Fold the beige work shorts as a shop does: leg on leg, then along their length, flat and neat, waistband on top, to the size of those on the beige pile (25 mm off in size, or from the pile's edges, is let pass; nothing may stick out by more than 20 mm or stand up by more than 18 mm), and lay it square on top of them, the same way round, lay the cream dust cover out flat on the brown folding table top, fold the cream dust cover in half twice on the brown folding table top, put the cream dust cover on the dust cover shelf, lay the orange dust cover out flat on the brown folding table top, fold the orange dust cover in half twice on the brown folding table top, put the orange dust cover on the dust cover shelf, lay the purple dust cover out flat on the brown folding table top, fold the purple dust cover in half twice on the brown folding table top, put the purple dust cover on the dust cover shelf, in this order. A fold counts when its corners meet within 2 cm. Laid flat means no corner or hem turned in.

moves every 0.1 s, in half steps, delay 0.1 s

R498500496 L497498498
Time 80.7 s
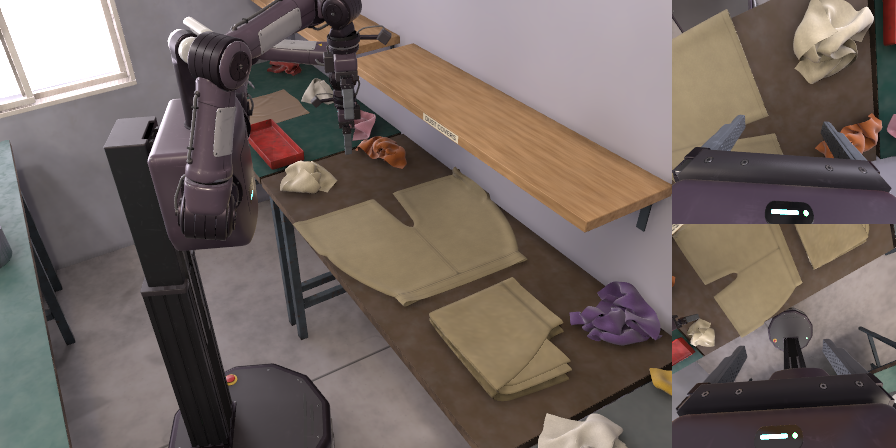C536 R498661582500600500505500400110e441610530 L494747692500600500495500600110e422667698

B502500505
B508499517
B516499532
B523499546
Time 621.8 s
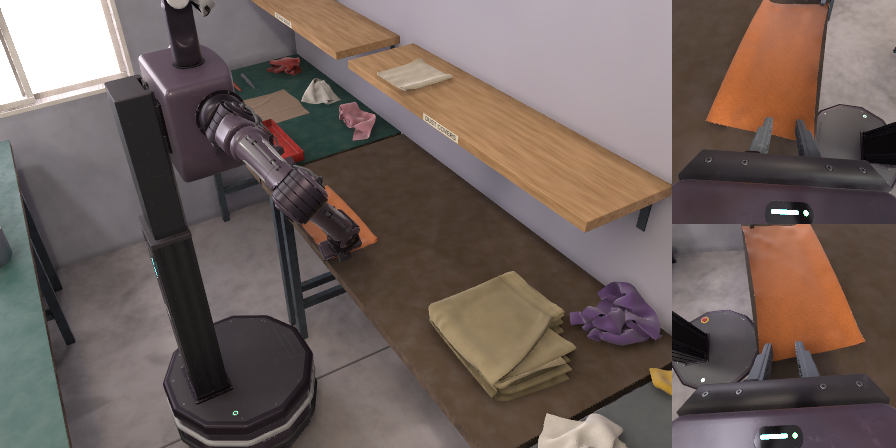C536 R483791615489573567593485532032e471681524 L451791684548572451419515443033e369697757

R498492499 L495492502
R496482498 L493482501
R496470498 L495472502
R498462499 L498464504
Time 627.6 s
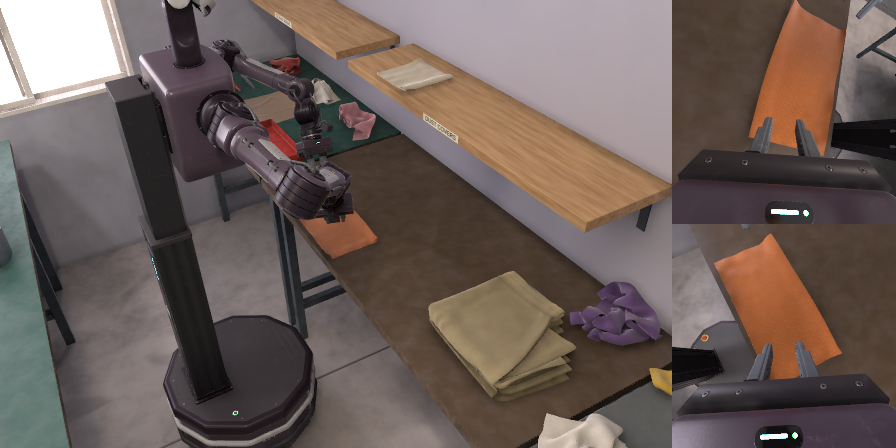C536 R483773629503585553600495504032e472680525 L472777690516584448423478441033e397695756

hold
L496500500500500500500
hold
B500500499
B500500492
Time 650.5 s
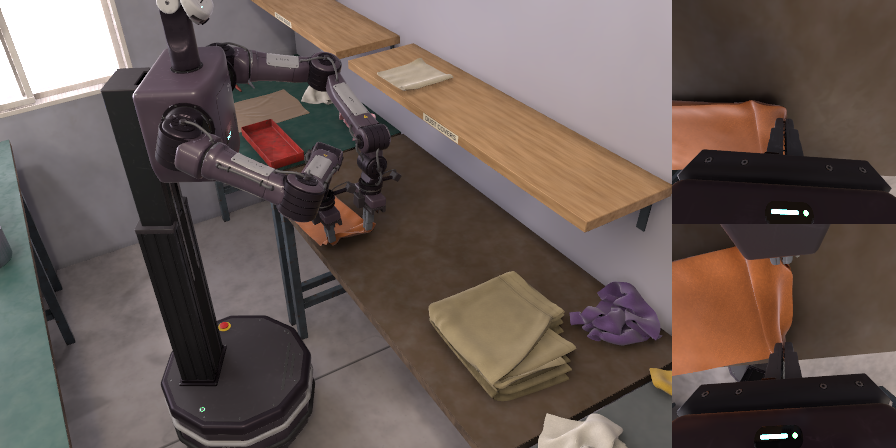C536 R480787622509599505544500410002e468698549 L506786634490599496543500410002e479687695

hold
L498498500
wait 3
R498502498500500498500 L500502498502500500500
R500504496502500496500 L502508494506500498500
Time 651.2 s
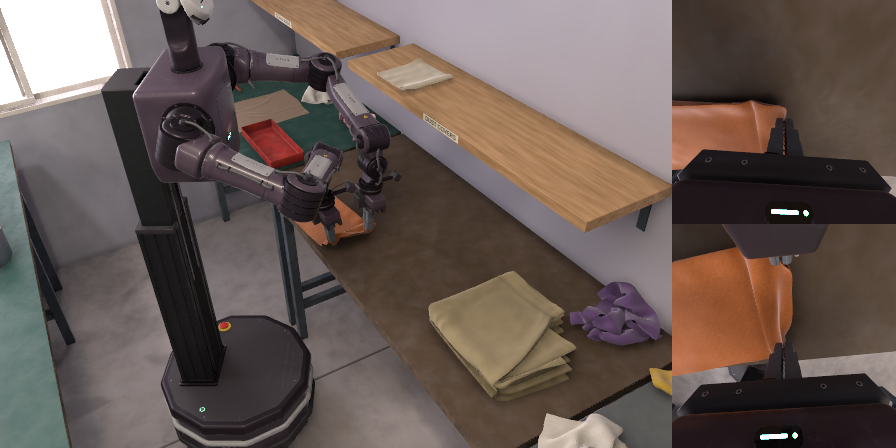C536 R480787622510599505544500410002e468698549 L507786633490599496543500410002e479688694

R500504494504500492500 L502512490510500500500
R500506492506500490500e493496480 L504516490512500499500
R500508492506500490500 L504518490514500501500
R502506492506500492500 L504518492514500501500e499500434
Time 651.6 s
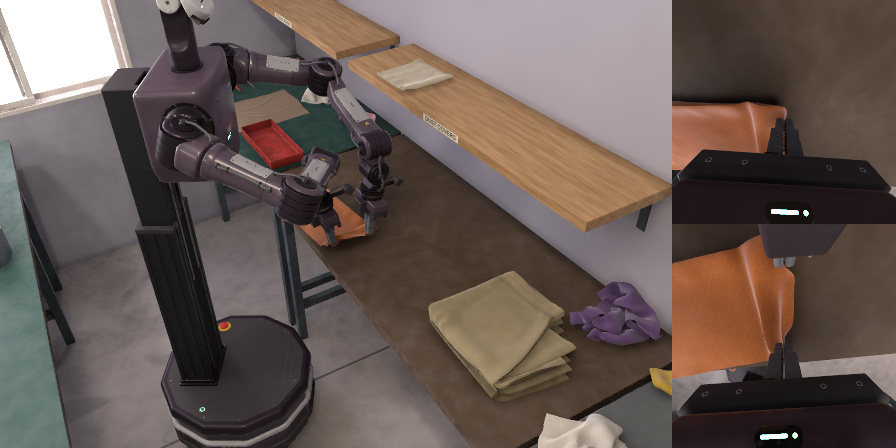C536 R480788621516598507544500410002e466698545 L507790631490599503543507410002e480689684

R498506494504500494500 L502512494510500500500e500496450
R498502496502500496500 L502504496506500500514e498496466
L500502500504500500506
R496498502
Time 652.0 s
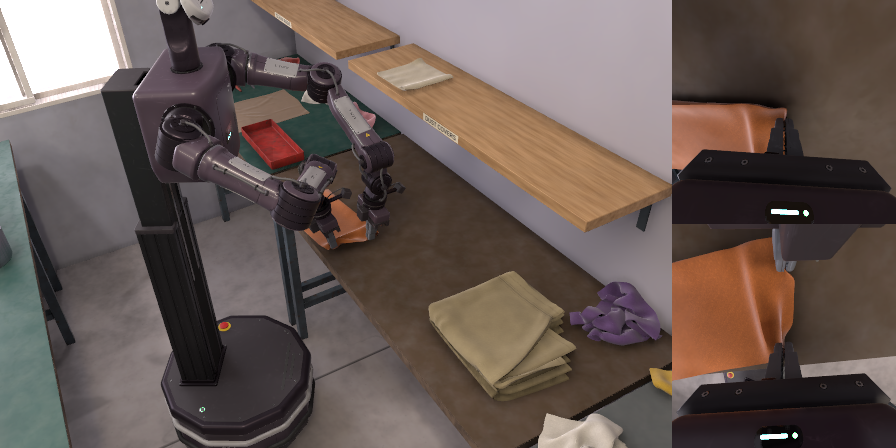C536 R481790620520597510543500410002e465698542 L508792629489599510543514411002e480688676

hold
hold
hold
L496500500498500500507
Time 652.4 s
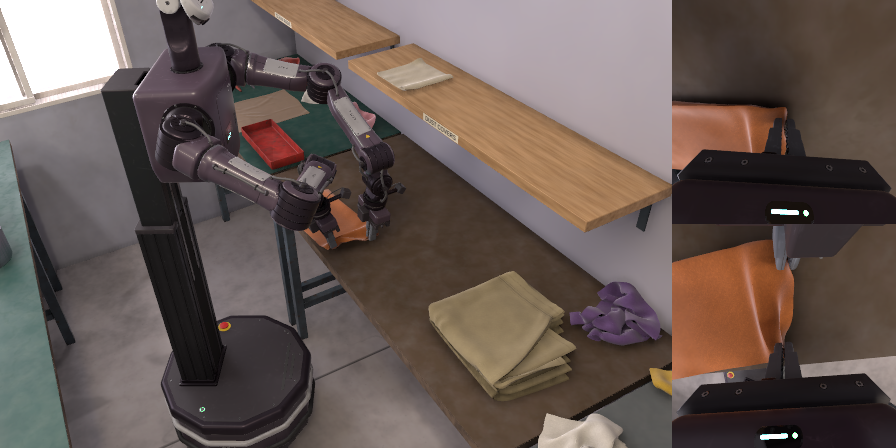C536 R480790620520598510544500410002e465699542 L508792630489599511543514411006e480688676

L498498500
L498498498500500500514
L500498496
L500498496500500500506
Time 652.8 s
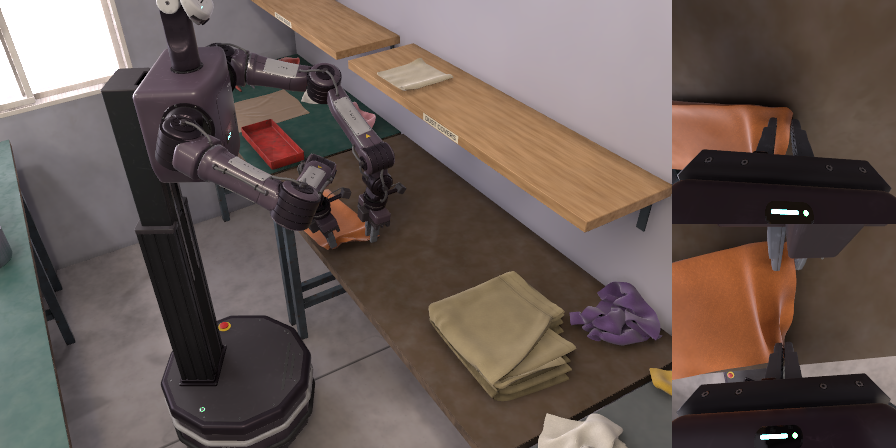C536 R480790620520597510544500410002e465698542 L509792629489599510543514411020e480688676

L500496498
L500496498
L500496496
L500494496
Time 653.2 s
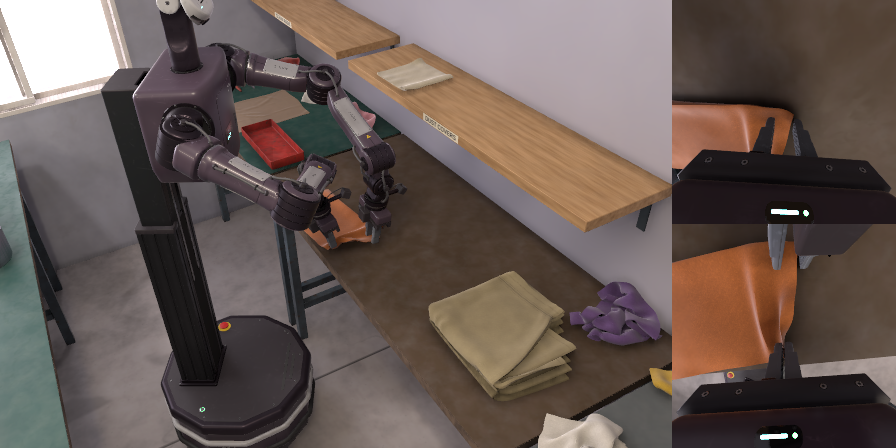C536 R480790620520597510544500410002e465698542 L509792628489599510543514411026e479688675

L502484498498498498500
L504472502494498496500
L504458510490498494500
L499450516486498491494
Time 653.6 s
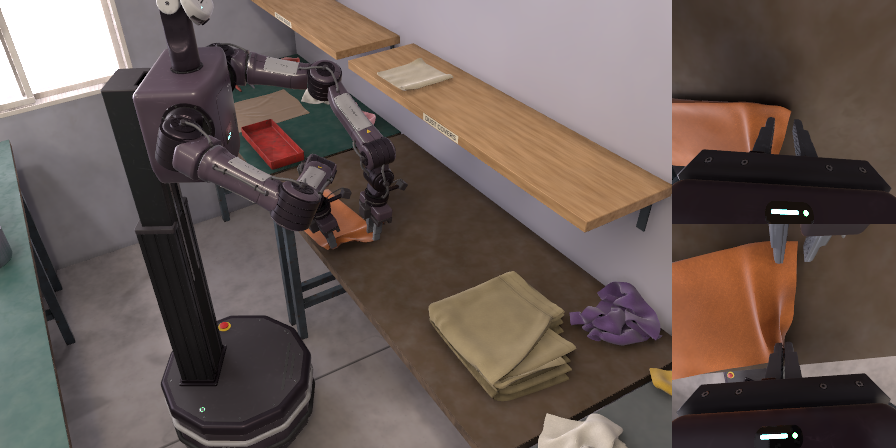C536 R481790620520597510544500410002e465698542 L510786628491599506544509411026e481685681

L485458531486498491500
L472472543488500493500
L466482550492500492504
L464486552494500494490
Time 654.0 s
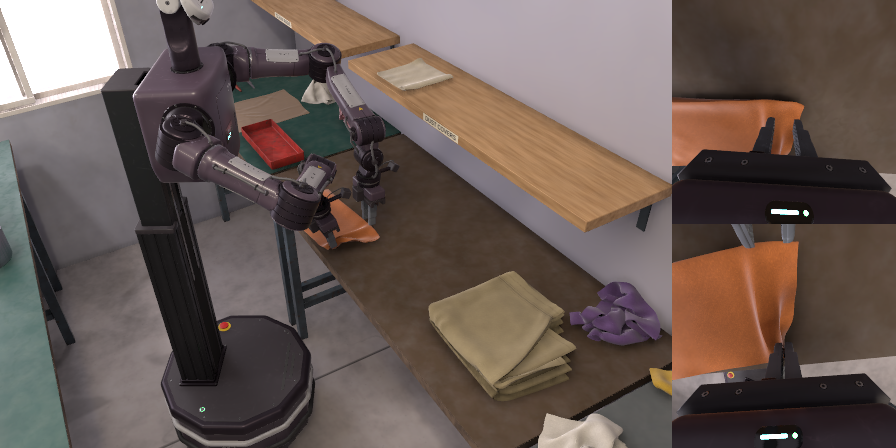C536 R480790620520597510544500410002e465698542 L506779637498600496545498411020e479681701

L462490552496500496500
L465492554496500496500
L465494554498500496500e475486561
L462494552498500496490e473490555
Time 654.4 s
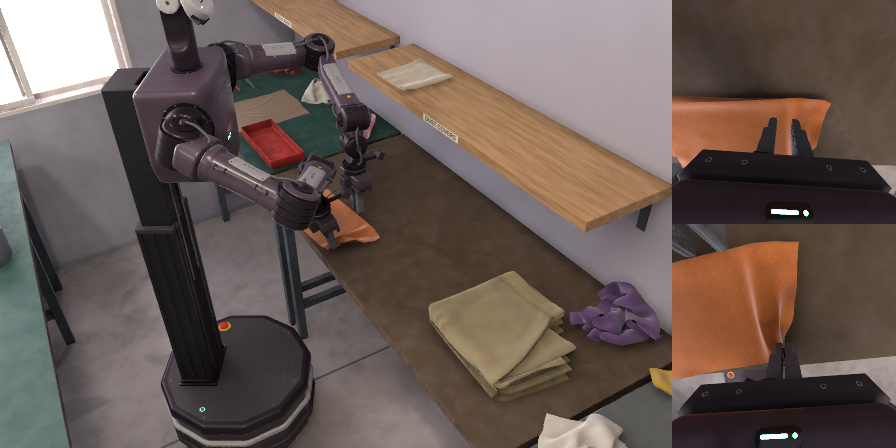C536 R481790620520598510544500410002e465698542 L498777649502600493545493411016e474679717

L462496550498500496500e469496556
R498500500500500498500 L462498552
L462500550500500498500
L460502548502500498500
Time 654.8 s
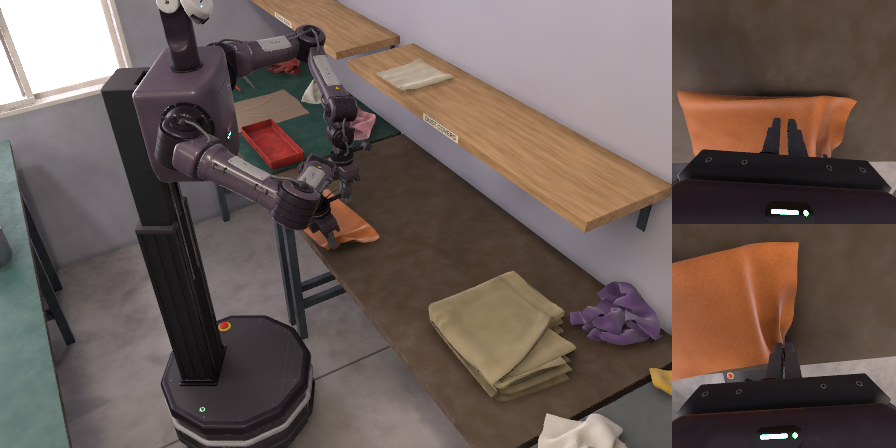C536 R480790620521597510544500410002e465698542 L490777660504600492545491411010e466678730

L458504548
L458506546504500500503
L456510544504500500503
L456512542502500500490
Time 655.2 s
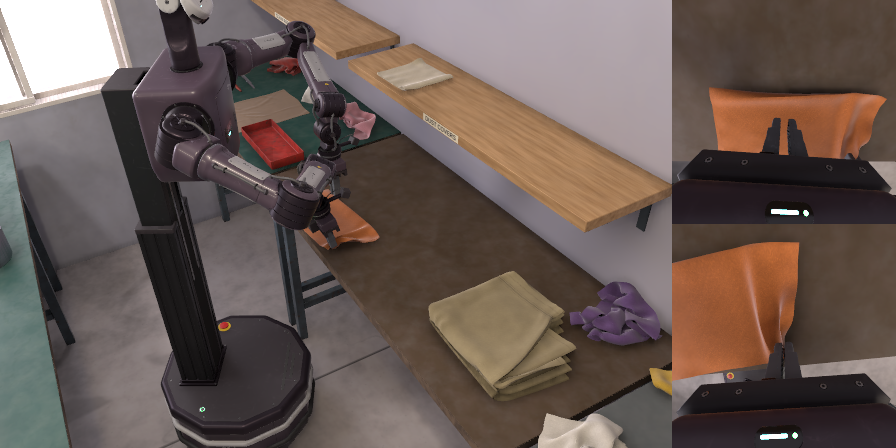C536 R480790620521597510544500410002e465698542 L481779671505600494545492411010e458678739

L456514542502500500500
L454514540502500498500
L454518538502500498500
R498498498 L454522536502500500500
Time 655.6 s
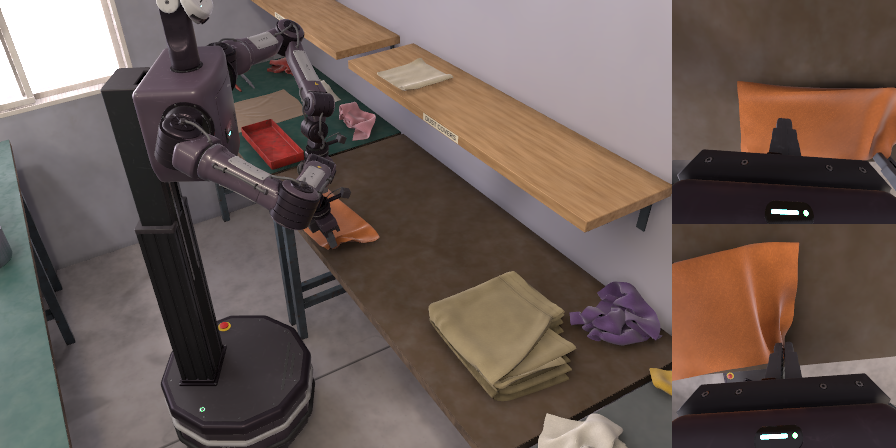C536 R480790620521597510544500410002e465698542 L471782680506600495545493411000e448679747

L456526532
L459530526502500500500e475504515
L471528515
L482520507
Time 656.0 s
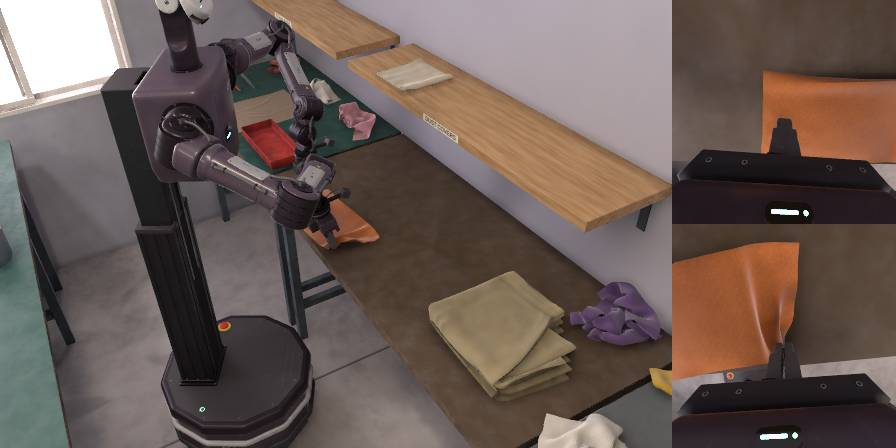C536 R480790620521597510544500410002e465699542 L463789686506600496545494411000e441680750

hold
hold
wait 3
L498498496
hold
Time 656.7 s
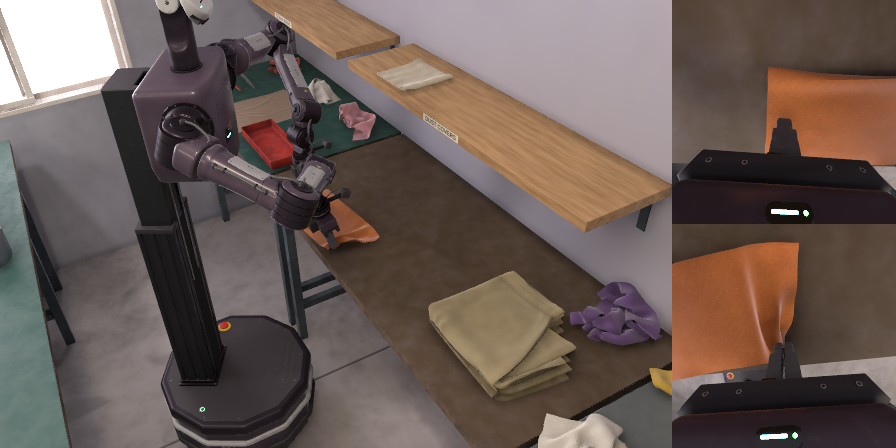C536 R480790620521597510544500410002e465699542 L462790687506600496545494411000e441681750

hold
L498500498
hold
hold
L498502498
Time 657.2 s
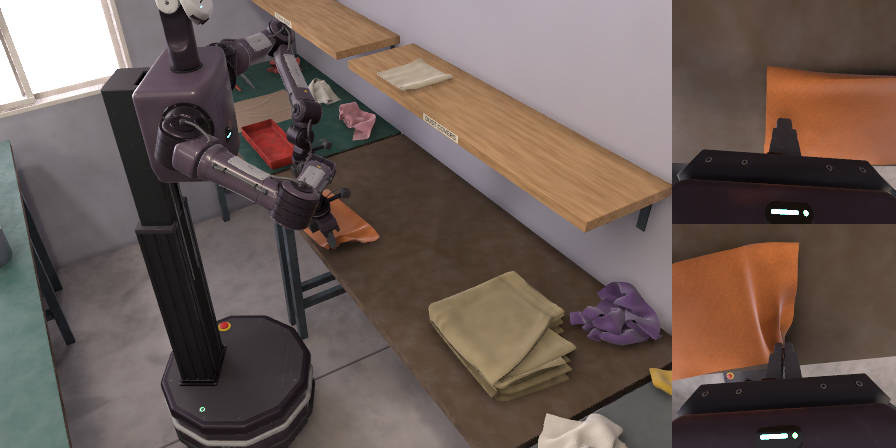C536 R480790620521597510544500410002e465699542 L462790686506600496545494411000e441681750

L498506500
L498512500
L498514500
L498512500
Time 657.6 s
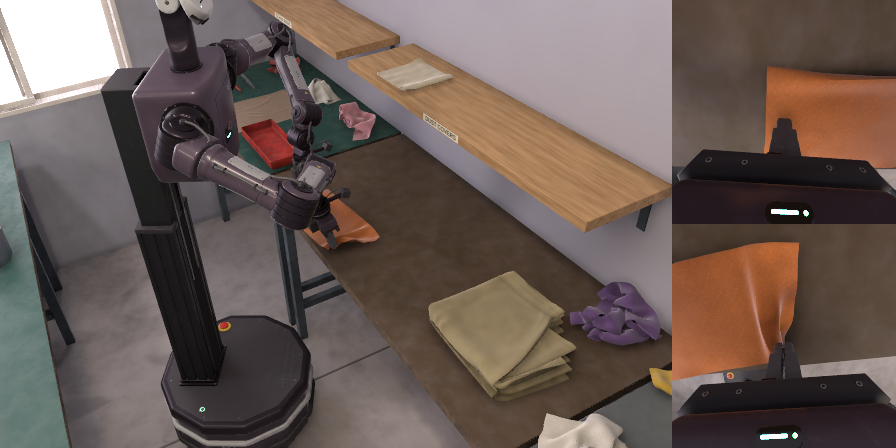C536 R480790620521597510544500410002e465699542 L462793686506600496545494411000e442682750

L498506498
L500502498
L502500502
L504498504
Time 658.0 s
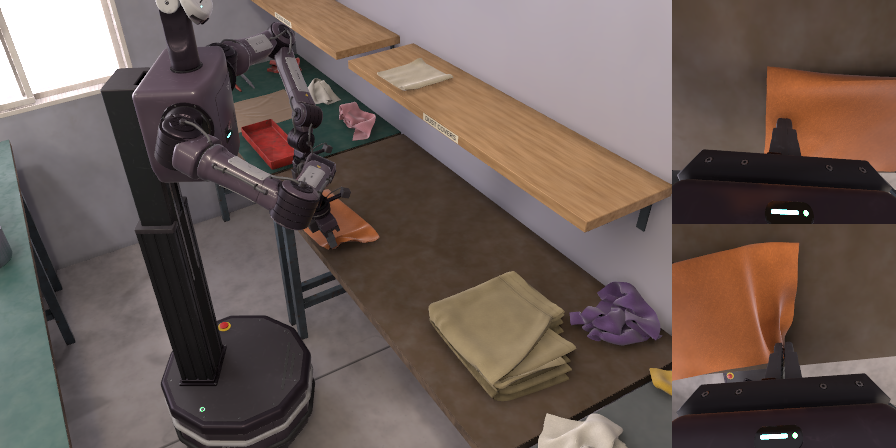C536 R480790620521597510544500410002e465699542 L462794687506600496545494411000e442682750

L506498506
L508500506
L508500506
L508498508
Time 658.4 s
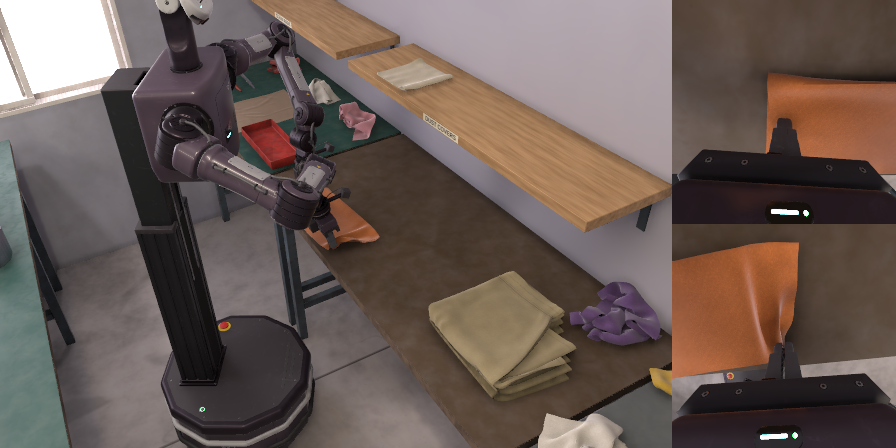C536 R480790620521597510544500410002e465699542 L464794688506600496545494411000e441682750

L508498508
L508500508
L506500506
L506498506
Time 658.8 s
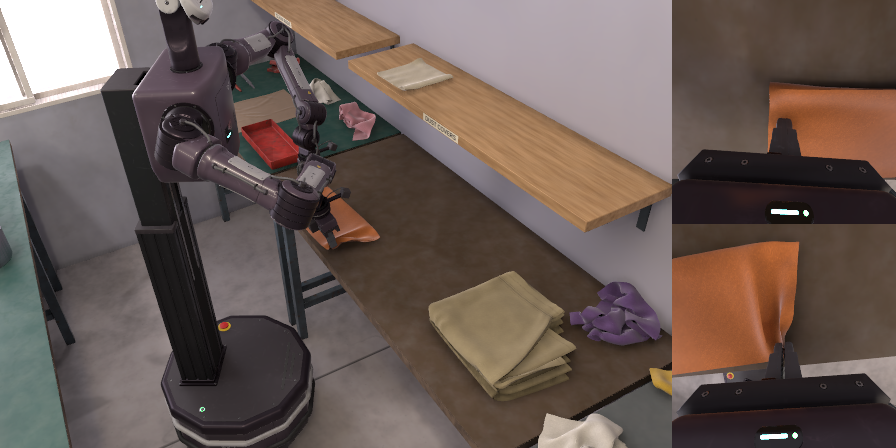C536 R480790620521597510544500410002e465699542 L466794690506600496545494411000e441681750

L506500506
L504500504
L502498502
hold
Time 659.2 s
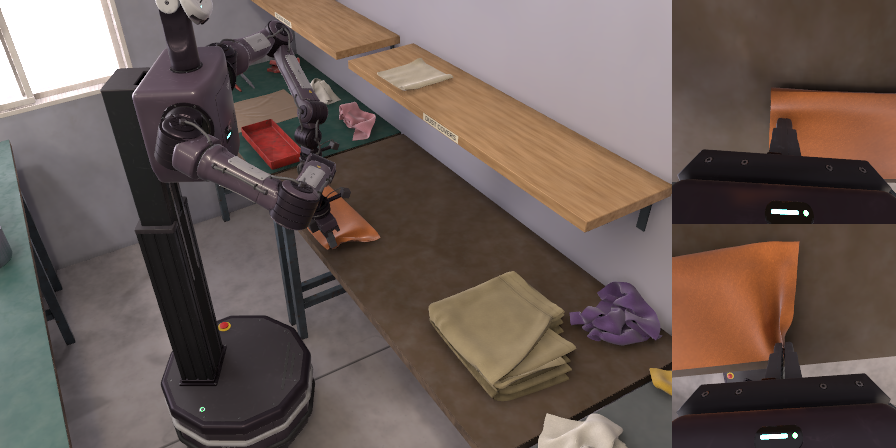C536 R480790620521597510544500410002e465699542 L468794691506600496545494411000e440681751

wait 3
L498500500
L498500504
hold
L498500504
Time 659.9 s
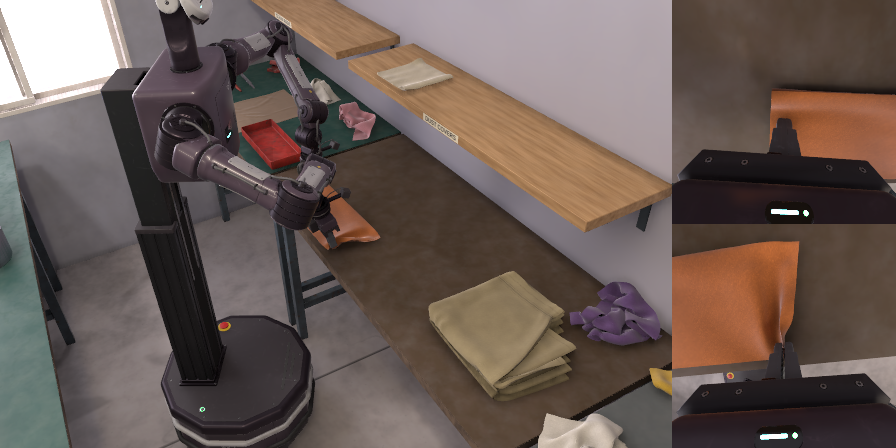C536 R480790620521597510544500410002e465699542 L468794692506600496545494411000e440681751

L498498506
hold
L500498502
L500486500
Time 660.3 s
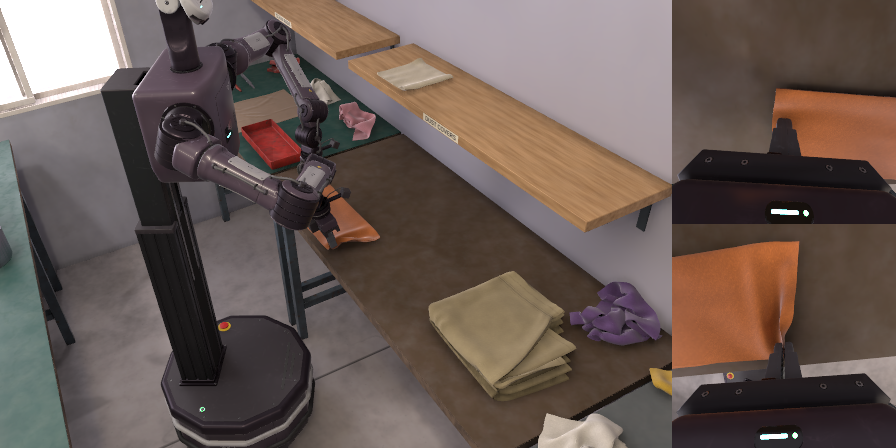C536 R480790620521597510544500410002e465699542 L468794693506600496545494411000e439681751

L500472496500500500514
L505460488498500498507
L515452481
L523458471498500498500
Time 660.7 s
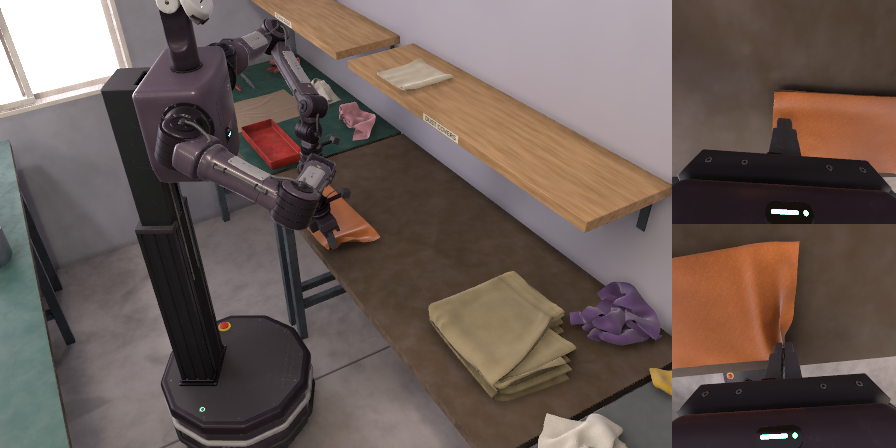C536 R480790620521597510544500410002e465699542 L469787692506600495545493411000e437679752

L528466461496500498510e535488484
L532478456
L536486454498500500510
L534492452
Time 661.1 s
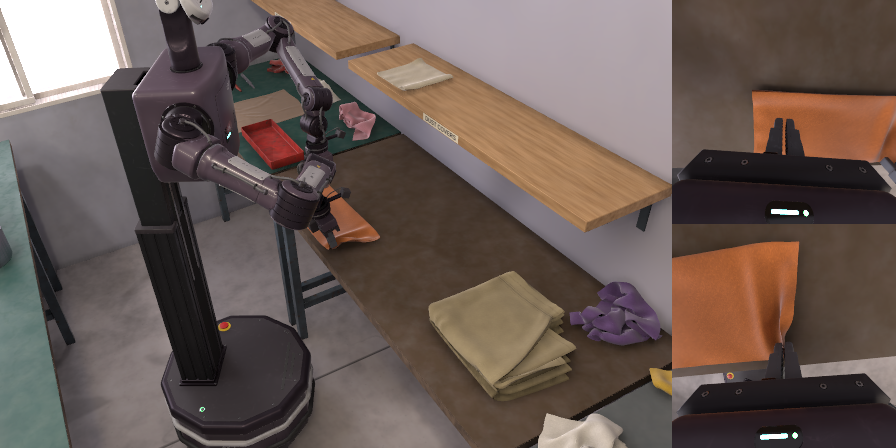C536 R481790620521597510543500410002e465699542 L476781683507599493545491411004e446677748

L532494450500500502513
L532496448500502502500
L534496448500502502500
L532496448500502504500
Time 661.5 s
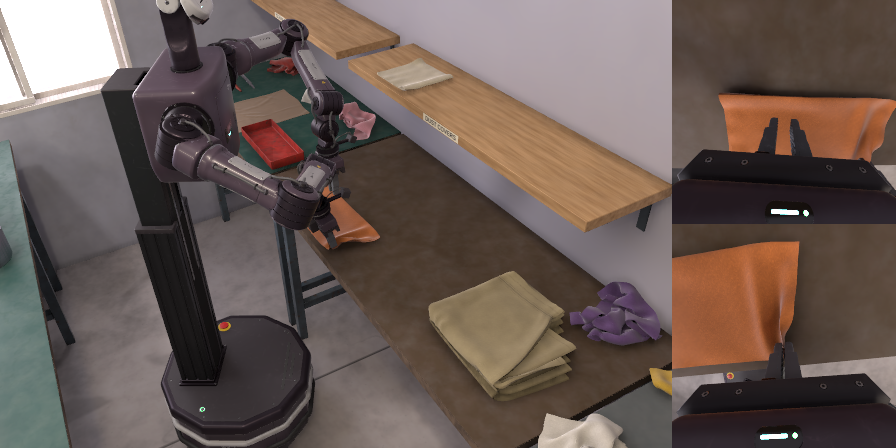C536 R480790620521597510544500410002e465699542 L484780672506600493544491411017e458678738

L532496450500500504507
L532498450500500504500
L530498450500502504503e543500442
L528496451502502502500
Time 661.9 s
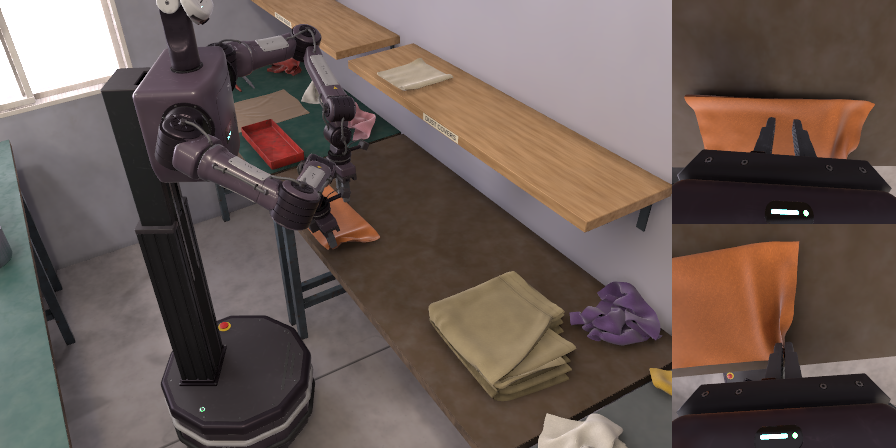C536 R480790620521597510544500410002e465699542 L492780661502600493544493411027e468679727

L530496448502500502503
L528498449502500502500
L530498448502500502504
L530502450504500502500
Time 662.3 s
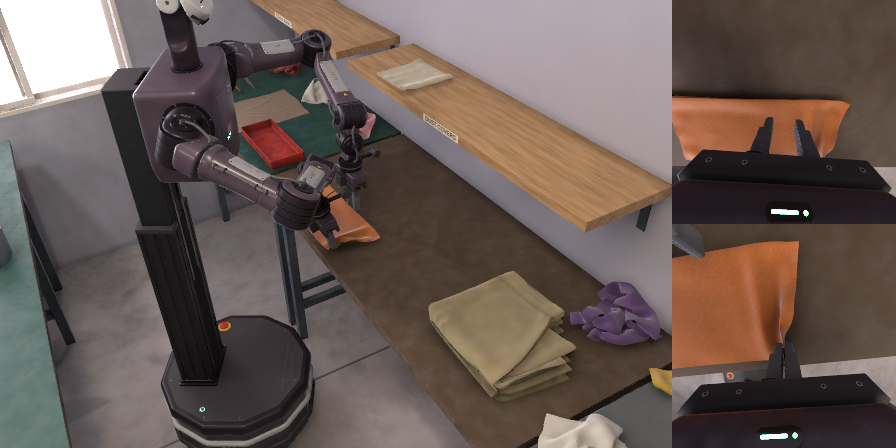C536 R480790620521597510544500410002e465699542 L498779650500600495544495410034e475680715

L528506451504500502503
L526512451506500502500
L526516451506500502505
L526520451506500500500
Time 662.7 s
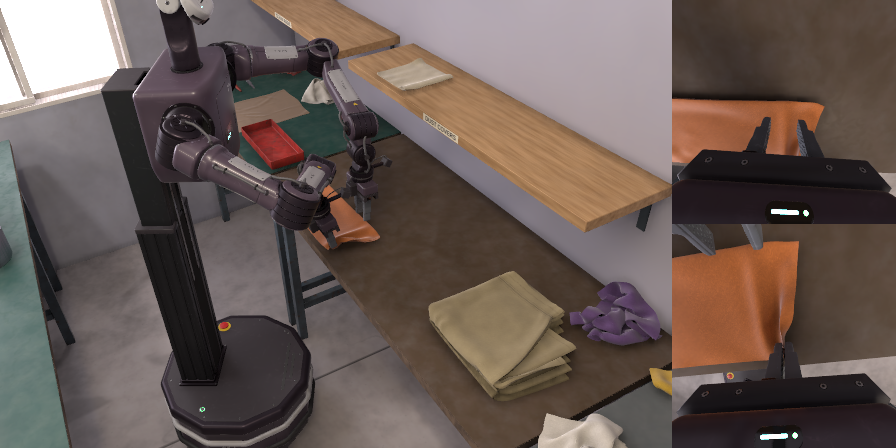C536 R480790620521597510544500410002e465699542 L505782639498600499544500410042e480682699

L524520455508500500500
L516516467
L509508480504502500500
L504502492
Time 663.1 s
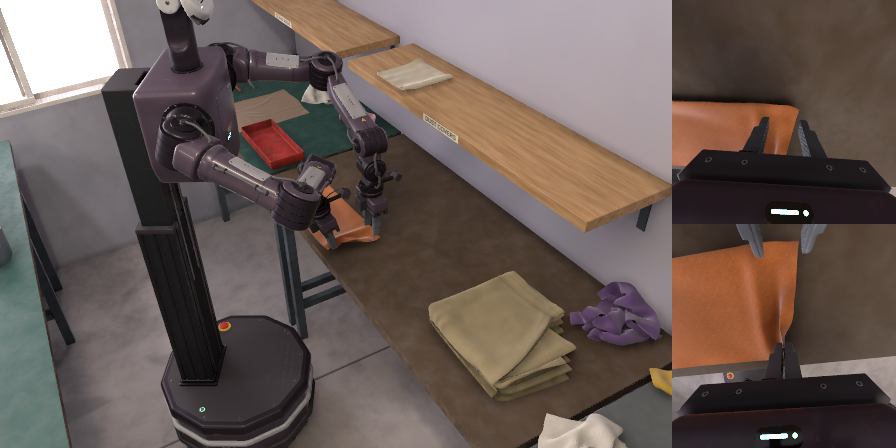C536 R481790620521597510544500410002e465699542 L510786630497600503544504410042e481685686

hold
hold
hold
hold
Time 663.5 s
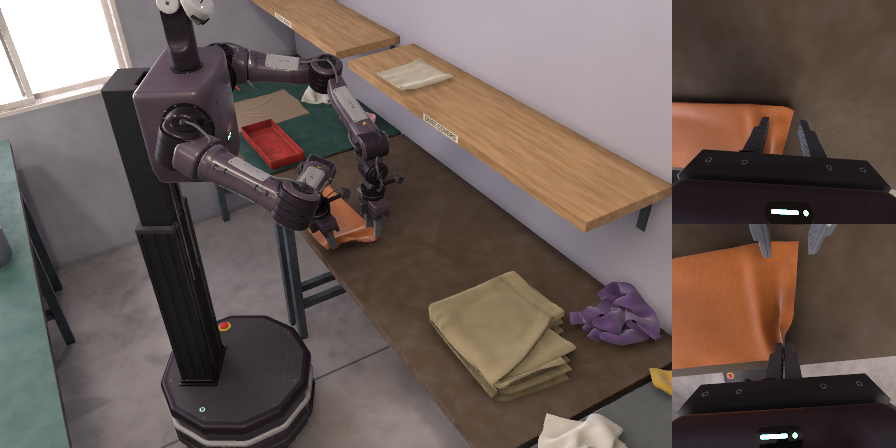C536 R480790620521597510544500410002e465699542 L510786629497600504543505410042e481685685

L498500502
L498500504
hold
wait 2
R498498500 L491492512498500500500
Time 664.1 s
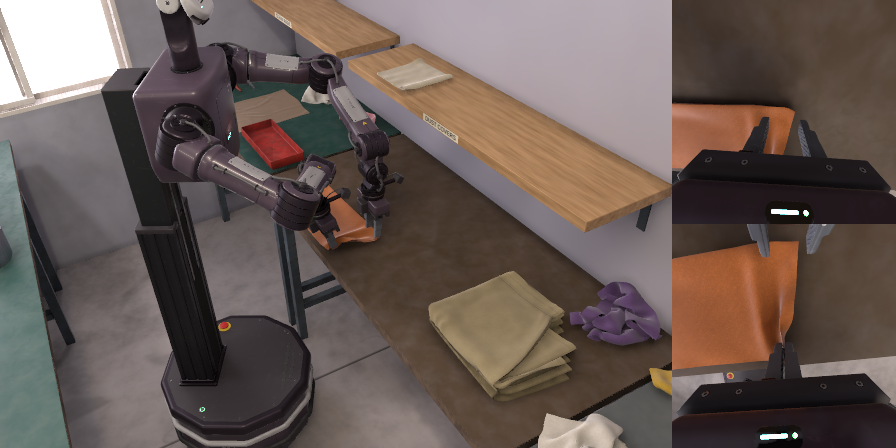C536 R480790620521597510544500410002e465699542 L510786630497600504543505410042e481685686

L483486527496500500492
R496498502 L476480541494498498500
R494496502 L468476550492498498487e490484577
R492496502 L463476554492500498500e486480579
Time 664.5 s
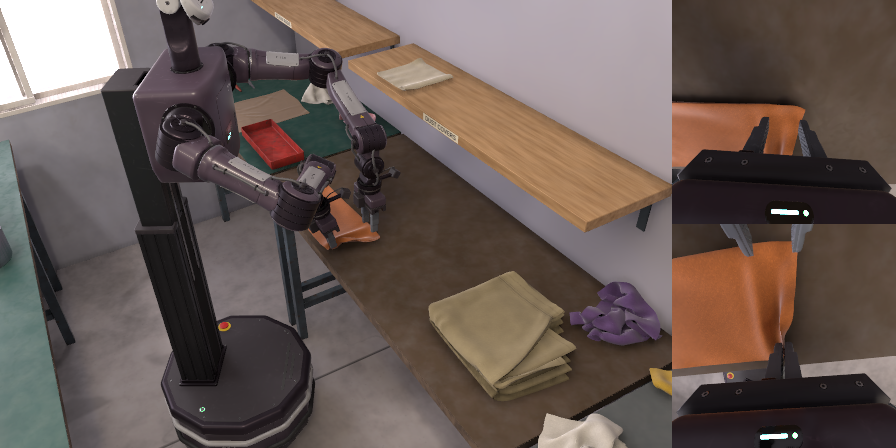C536 R480790620521597510544500410002e465698542 L507783636498600500544501410042e479682699

L463480554494500498486
R496498500 L460488552494500498500
L458492552496500498496
R496498500 L456496552498500498500
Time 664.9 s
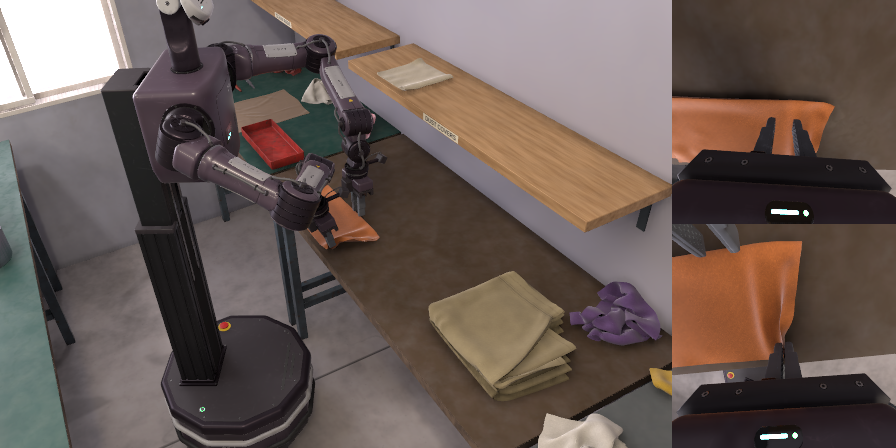C536 R479789620521597510544500410002e465699542 L498780648500600495544496410020e474679716

R496498500 L456498550498500498497
R496498500 L452502546498500498500
L450504544500500496496
R496498500 L450502542500498496500
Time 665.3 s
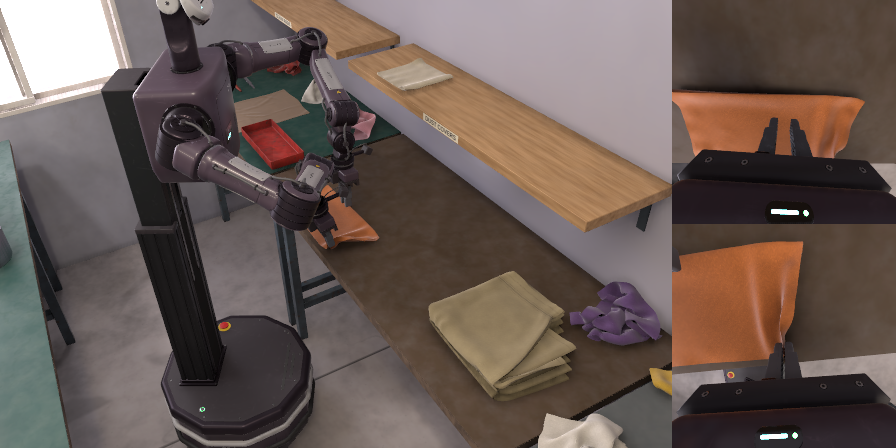C536 R479789620521597510544500410002e465699542 L488780659502600494544493410013e466679729

L448502543500498496497
L446504541e464494540
R498498500 L444506537502498498500
R498498500 L444506535502498496500
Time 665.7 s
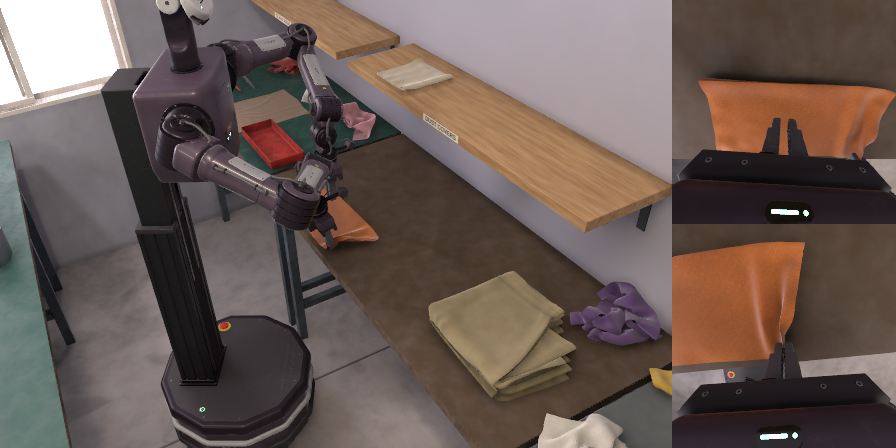C536 R479789620521597510544500410002e465699542 L477781669505600493545492411010e458679739

R496498500 L444508535
L444512533
R496496500 L441520529502500500490
L445526525
